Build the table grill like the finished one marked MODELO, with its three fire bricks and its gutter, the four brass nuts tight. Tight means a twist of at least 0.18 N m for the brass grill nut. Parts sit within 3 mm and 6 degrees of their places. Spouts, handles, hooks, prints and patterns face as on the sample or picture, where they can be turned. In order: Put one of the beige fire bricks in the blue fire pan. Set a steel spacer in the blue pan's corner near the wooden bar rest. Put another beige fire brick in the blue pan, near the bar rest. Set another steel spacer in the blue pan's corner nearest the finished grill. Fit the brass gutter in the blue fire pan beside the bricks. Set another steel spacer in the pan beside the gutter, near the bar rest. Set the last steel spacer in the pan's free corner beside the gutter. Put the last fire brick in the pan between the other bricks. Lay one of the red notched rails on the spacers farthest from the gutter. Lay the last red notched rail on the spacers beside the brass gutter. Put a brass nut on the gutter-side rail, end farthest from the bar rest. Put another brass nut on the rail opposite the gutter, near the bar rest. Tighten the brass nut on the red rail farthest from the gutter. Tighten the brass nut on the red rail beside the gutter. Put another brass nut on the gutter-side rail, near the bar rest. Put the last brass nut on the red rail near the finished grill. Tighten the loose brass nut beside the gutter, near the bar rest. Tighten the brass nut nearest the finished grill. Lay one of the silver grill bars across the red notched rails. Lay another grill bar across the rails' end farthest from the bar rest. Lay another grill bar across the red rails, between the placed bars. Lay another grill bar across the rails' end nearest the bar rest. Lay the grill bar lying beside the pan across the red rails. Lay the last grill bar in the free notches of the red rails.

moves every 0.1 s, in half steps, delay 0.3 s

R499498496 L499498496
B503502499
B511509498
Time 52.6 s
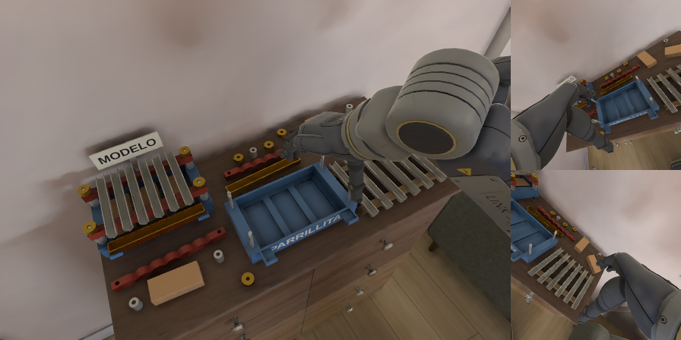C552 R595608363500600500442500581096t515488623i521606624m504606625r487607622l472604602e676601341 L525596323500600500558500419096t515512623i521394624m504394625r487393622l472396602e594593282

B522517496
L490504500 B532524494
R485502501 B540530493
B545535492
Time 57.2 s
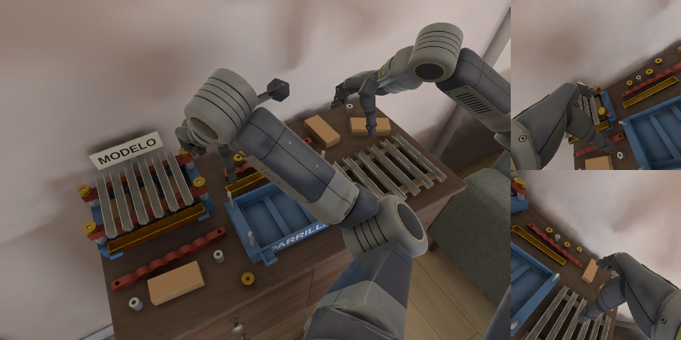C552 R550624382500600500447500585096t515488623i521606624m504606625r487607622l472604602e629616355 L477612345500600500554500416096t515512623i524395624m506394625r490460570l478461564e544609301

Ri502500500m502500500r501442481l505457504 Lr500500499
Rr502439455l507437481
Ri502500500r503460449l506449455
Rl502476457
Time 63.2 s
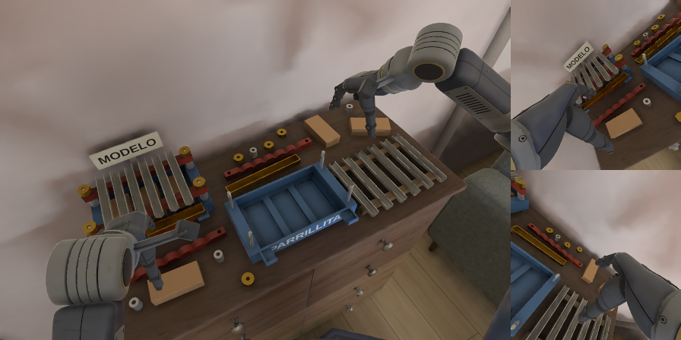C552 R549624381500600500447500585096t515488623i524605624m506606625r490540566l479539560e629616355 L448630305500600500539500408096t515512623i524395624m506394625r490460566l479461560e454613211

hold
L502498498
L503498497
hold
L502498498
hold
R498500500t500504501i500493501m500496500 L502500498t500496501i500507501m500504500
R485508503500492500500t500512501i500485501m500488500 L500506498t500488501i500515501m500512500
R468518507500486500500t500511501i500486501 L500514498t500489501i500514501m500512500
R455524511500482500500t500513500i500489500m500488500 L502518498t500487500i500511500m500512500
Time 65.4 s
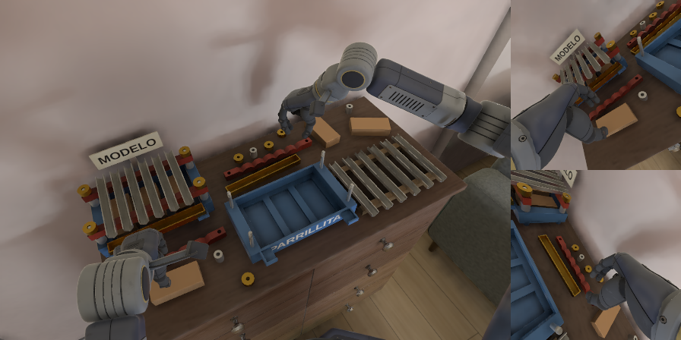C552 R518641391500600500415501553028t515525624i524567626m506569625r490540566l479539560e612616360 L449645305501600500539500408052t515485624i524419626m506418625r490460565l479461559e463622208

R448530513502478502500m500501501 L502522498e511510498
R446530513500478502500l500500501 L500518498e508508500
R448530513500478500500i500501500 L502516500e506506499
R455528511502480500500 L502514498e506504499
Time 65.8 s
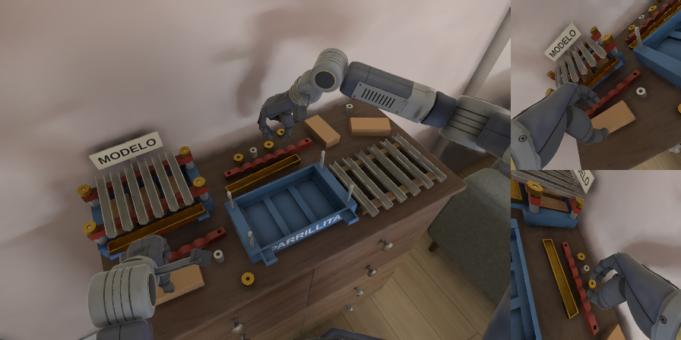C552 R505648394501600500407501537018t515530623i523563624m506564624r490540565l479539559e602614363 L449652305501600500538500408056t515488624i524418626m506418625r490460566l479461559e467625207

R463526508502484502500 L502512498500498500500e504504499
R478520506502488502500 L502508498
R491516502 L502504498
R498508500500498500500
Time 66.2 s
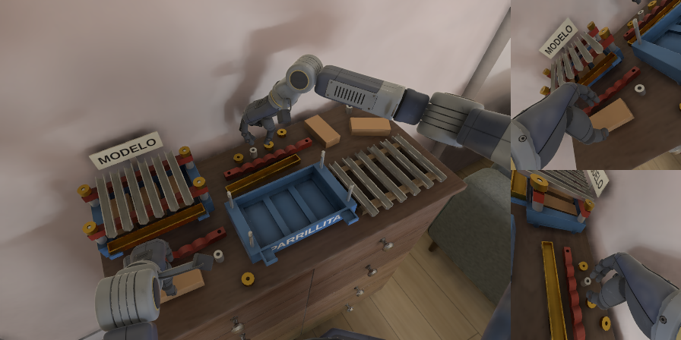C552 R493655397501600500402501521024t515527624i524566625m506567625r490541566l479539560e590611363 L449656305501600500538500408056t515488624i524418626m506418625r490460566l479461559e469626206

hold
hold
hold
hold
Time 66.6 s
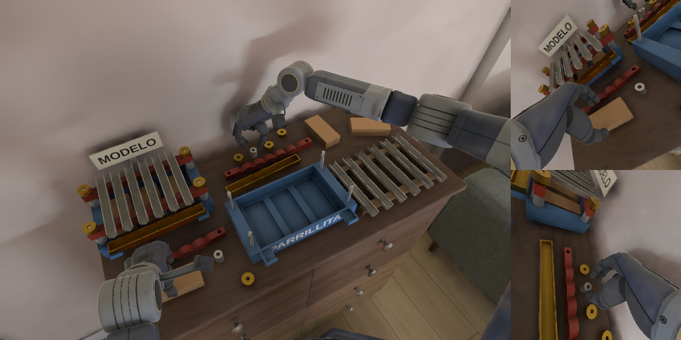C552 R490659399500600500401500515024t515527624i524566625m506567626r490541566l479539560e585611363 L448657305501600500539500408056t515488624i524418626m506418625r490460566l479461559e469626206

hold
R504498499
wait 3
R503514497 L504516499
R503530497500498502500 L506530499502502502500
R503532497 L504532501
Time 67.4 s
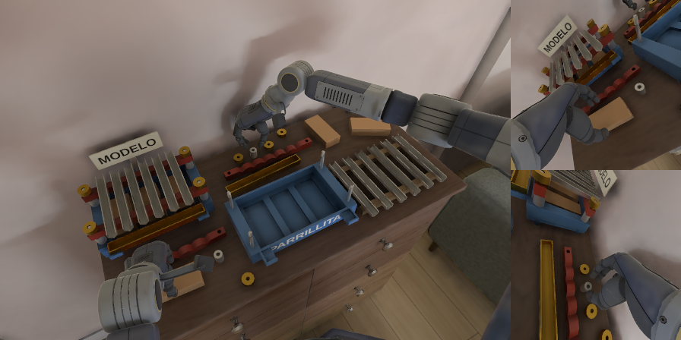C552 R490659399500600500401500515024t515527624i524566625m506567625r490541566l479539560e585611363 L448657305501600500539500408056t515488624i524418626m506418625r490460566l479461559e469626206

R502524498 L502526500500500500500
R502512498 L504514499
R502504498
L502498498
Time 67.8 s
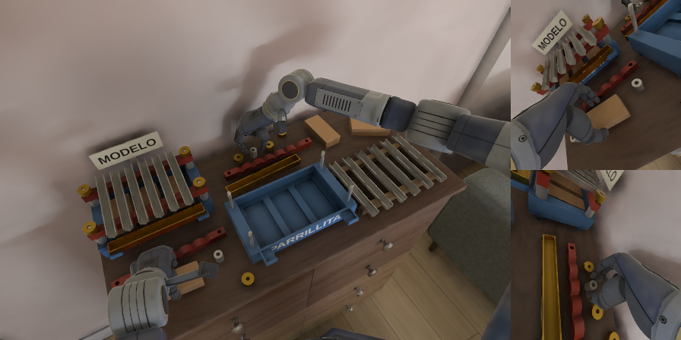C552 R490664398500600500401500514024t515527624i524566625m506567626r490541566l479539560e585613361 L449663305500600500538500408056t515488624i524418626m506418625r490460566l479461559e472628205

hold
Rt500504500i500496500m500495500 Lt500495500i500504500m500504500
R502500498t500505500 L500500498i500505500m500505500
R502502498t500505500i500495500m500494500 L500502498t500495500i500505500m500505500
Rt500504500i500495500m500494500 Lt500496500i500505500m500505500
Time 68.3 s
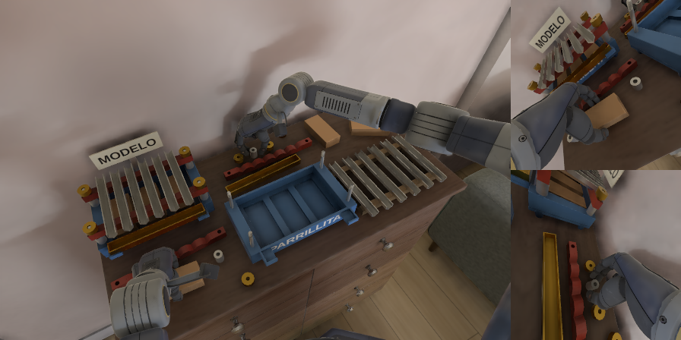C552 R490666398500600500401500514024t515527624i524566625m506567626r490541566l479539560e585614361 L449664305500600500539500408056t515488624i524418626m506418625r490460566l479461559e473629205

Rt500499500i500495500m500499500 Li500502500m500502500
Ri500495500 Lt500488498i499506499m500505498r500500498l500499499
Ri500495500 Lt501480496i499509498m500509497r500500497l500500497
Rt500506499i500499500m500496499 Lt501478495i499510498m500510497l501500497
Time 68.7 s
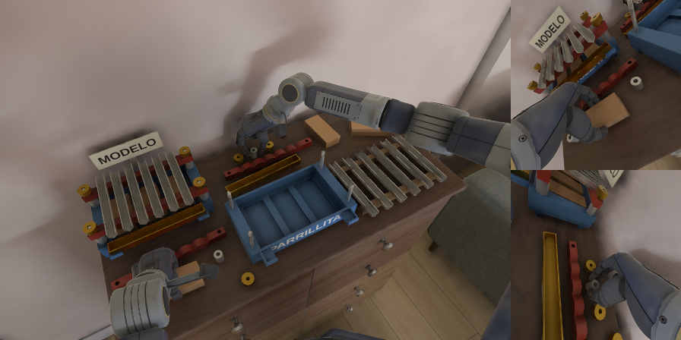C552 R490666398500600500401500514015t515531625i524560625m507561626r490541566l479539560e585614361 L449665305500600500539500408048t515485625i524422626m506422626r490460566l479461559e473629205

Rt501512497i499498499m500493498r500500497l500500498 Lt502478495i499512498m500511497r500500497l501500497
Rt501513497l501500497 Lm500511498r500500497l501499498
R502496498t501513496i499496498m499493497 L502494500l500500498
R502482498t501514496i499494498m499492497r500500497l501501497 L502466500500506500500r500500497l500500498
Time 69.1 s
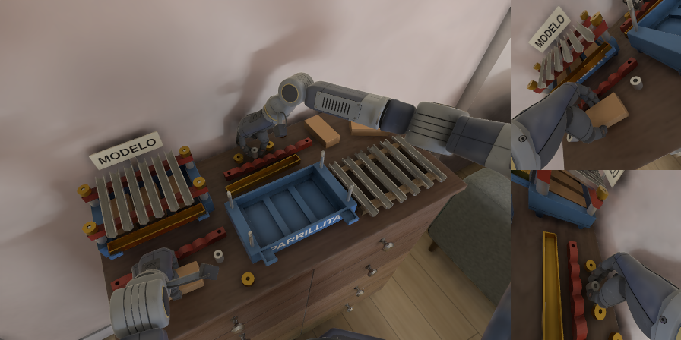C552 R490666398500600500401500514014t515530625i524557626m506561626r490541566l479539560e585614361 L449665305500600500539500408045t515483624i524423625m506422625r490460564l479461557e473629205

R507468497t501515495i499494497m499491496 L502434500500514500500
R521462488500494500500r500500497l500500498 L502416498500524500500r499500497l500499498
R535462481500488500500t501516495i499494498r500500497l500500498 L506408499498532500500
R542464476500484500500t501517494i499493498m500489495l500500498e537496508 L511408504498536502500
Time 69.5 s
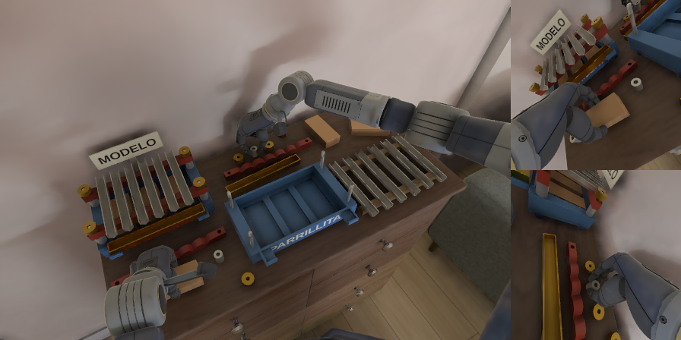C552 R490664398500600500401500514011t516533624i524558625m506560626r490541562l479540556e585614361 L449661305501600500536500407045t516483624i524423625m507423626r491460560l479461554e472628205

R544466477500484500500t501519493i498492497m499488494r499500497l500501498 L520414512498536500500r500499498l500499499
R546468477500484500500t501520493i498491497l500501498 L534428522498536500500e446452531
R544470477498484500500m499488494r500501498 L548442533498536500500e448458542
R544470477498484500500l500501498 L561460540498534500500e456470554
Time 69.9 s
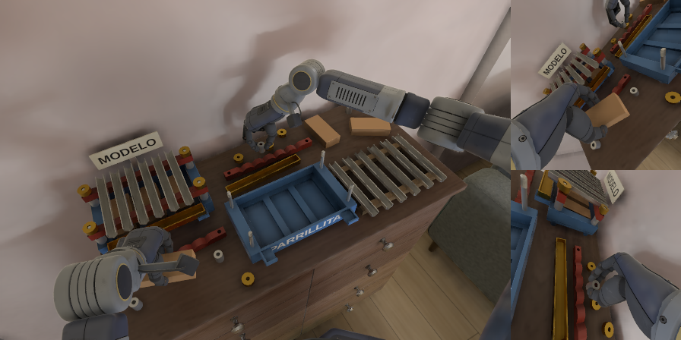C552 R497656394500600500400500505011t516533624i524557625m507560626r491540559l479540554e592613362 L450642306500600498512498401045t516483624i524423625m507423626r490460558l479460552e460617207

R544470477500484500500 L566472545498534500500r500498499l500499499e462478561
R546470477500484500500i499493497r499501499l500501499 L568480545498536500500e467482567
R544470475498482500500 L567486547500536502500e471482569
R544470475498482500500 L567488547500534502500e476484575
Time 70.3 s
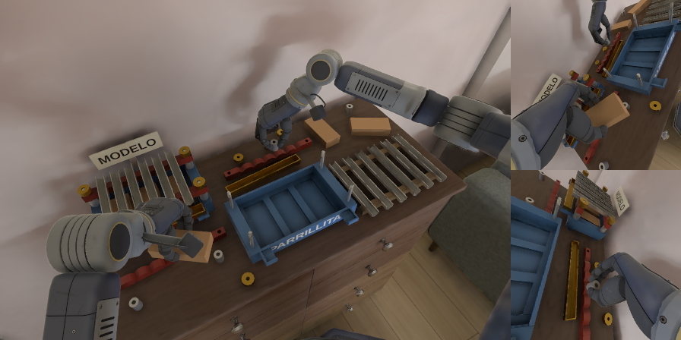C552 R505650390500600500400500494010t516533624i523556625m506560626r490541557l478541552e600614363 L459632312500600497488497401045t516483624i524423625m507423626r490459557l478459552e449608216

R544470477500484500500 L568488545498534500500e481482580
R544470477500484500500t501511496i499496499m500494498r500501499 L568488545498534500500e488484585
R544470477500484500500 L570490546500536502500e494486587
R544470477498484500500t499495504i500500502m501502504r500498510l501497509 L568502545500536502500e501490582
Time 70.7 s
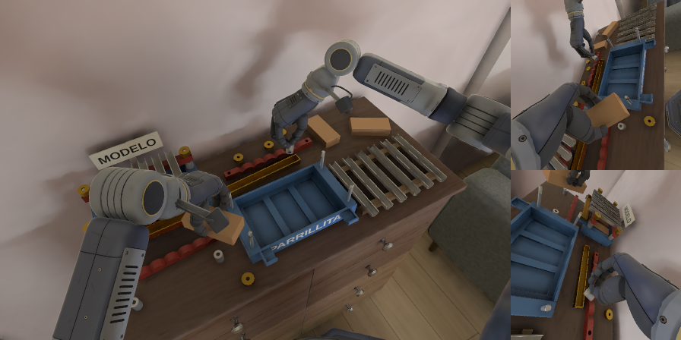C552 R515643384500600500402500480000t516544621i523553623m506551622r490542556l478542551e607614362 L475630324498600496458495409045t516483624i524423625m507423626r490457556l478458551e443604232

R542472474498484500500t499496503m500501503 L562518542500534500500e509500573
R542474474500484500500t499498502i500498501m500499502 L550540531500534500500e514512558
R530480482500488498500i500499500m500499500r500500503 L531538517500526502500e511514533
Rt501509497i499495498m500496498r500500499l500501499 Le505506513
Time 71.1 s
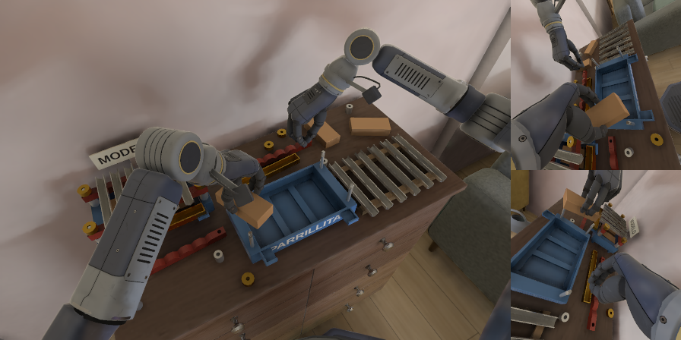C552 R525637379499600500405499468000t516542623i523553625m506552624r490541560l479540555e614613362 L490630334496600495435493424045t516483624i524423625m507423626r490457556l478458551e442601251

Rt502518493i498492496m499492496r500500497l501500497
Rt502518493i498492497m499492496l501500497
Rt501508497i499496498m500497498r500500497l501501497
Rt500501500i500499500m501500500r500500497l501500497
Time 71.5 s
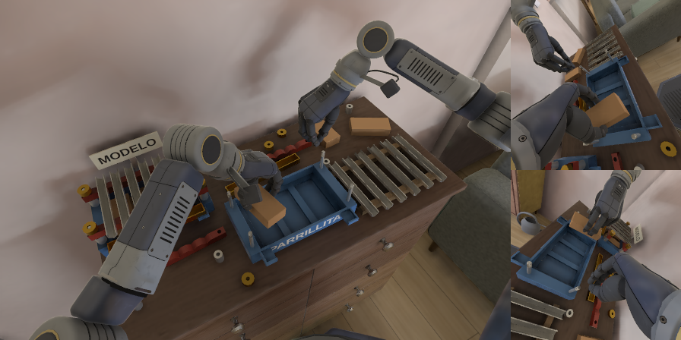C552 R530634376500600500408500461000t515542624i523551625m506551625r490540565l479539559e617613361 L496637338494600495424492435045t516483624i524423625m507423626r490457556l478458551e444604259

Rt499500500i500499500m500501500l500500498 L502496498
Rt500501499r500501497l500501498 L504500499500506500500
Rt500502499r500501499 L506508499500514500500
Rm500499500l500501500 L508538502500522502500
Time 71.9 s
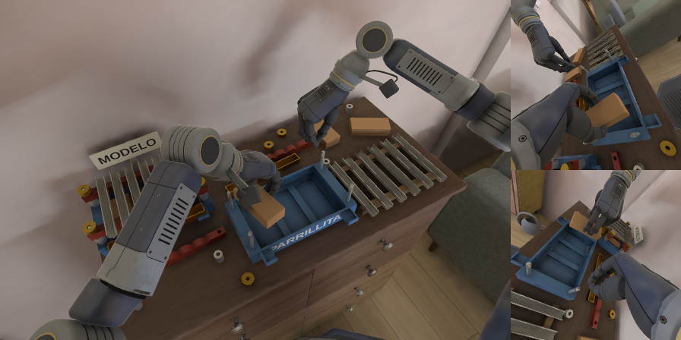C552 R529634376500600500408500461000t516543624i523552625m506551625r490540561l479540555e617613361 L496637338494600495425493435045t516483624i524423625m507423626r490457556l478458551e444604259

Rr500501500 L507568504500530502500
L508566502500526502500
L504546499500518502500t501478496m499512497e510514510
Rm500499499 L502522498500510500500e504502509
